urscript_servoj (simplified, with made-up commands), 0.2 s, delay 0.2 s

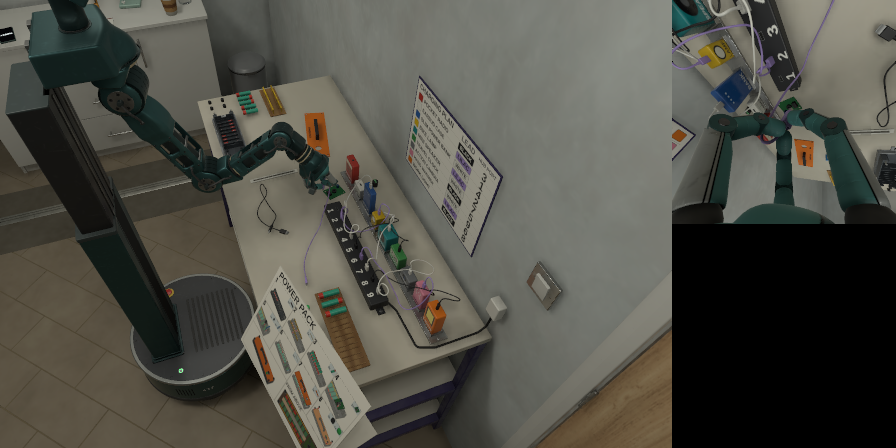R joints 13 19 107 -13 -80 -138, 564 -105 187, 32 16 -93, -61 79 -7, 4, tips 0 -8 136, 12 7 153, -8 5 136. Torso joints 784. Base. Camera 221 -1145 1298, 22 60 -77, 94 -34 1
servoj([0.2336, 0.3378, 1.8749, -0.2261, -1.4013, -2.4039])
rq_move(248)
set_thumb([0.000, -0.008, 0.136])
set_index([0.012, 0.007, 0.153])
set_middle([-0.008, 0.005, 0.136])
set_torso([0.784])
set_base([0.000, 0.000, 0.0000])

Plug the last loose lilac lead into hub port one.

servoj([0.0877, 0.3786, 1.5515, -0.5678, -1.2118, -2.0950])
rq_move(255)
set_thumb([0.000, 0.004, 0.127])
set_index([0.004, 0.002, 0.149])
set_middle([0.007, -0.003, 0.123])
set_base([0.000, 0.000, -0.0003])
